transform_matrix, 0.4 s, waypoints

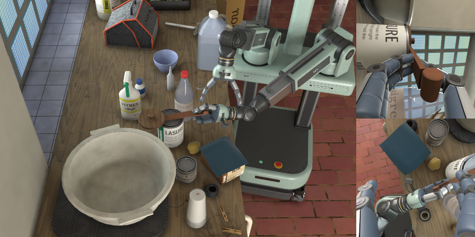R 535 -288 259, 40 0 -92, 2 -100 0, 126, tips 0 -75 145, 12 74 146, -12 74 146. L 515 -393 138, 41 -89 22, -9 20 98, 4, tips 0 11 145, 12 -10 146, -12 -10 146. Camera 1766 -192 1449, -67 -15 -73, -22 98 0
right matrix: 0.917 0.020 0.399 0.535 0.020 -1.000 0.005 -0.288 0.399 0.004 -0.917 0.259; gripper: 0.126; thumb: 0.000 -0.075 0.145; index: 0.012 0.074 0.146; middle: -0.012 0.074 0.146
left matrix: 0.907 -0.091 0.410 0.515 0.420 0.199 -0.885 -0.393 -0.001 0.976 0.219 0.138; gripper: 0.004; thumb: 0.000 0.011 0.145; index: 0.012 -0.010 0.146; middle: -0.012 -0.010 0.146

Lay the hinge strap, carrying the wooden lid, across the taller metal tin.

right thumb: 0.000 -0.075 0.146
left matrix: 0.908 -0.095 0.409 0.514 0.420 0.207 -0.884 -0.389 -0.001 0.974 0.228 0.140; gripper: 0.052; thumb: 0.000 0.037 0.145; index: 0.012 -0.040 0.145; middle: -0.012 -0.040 0.145
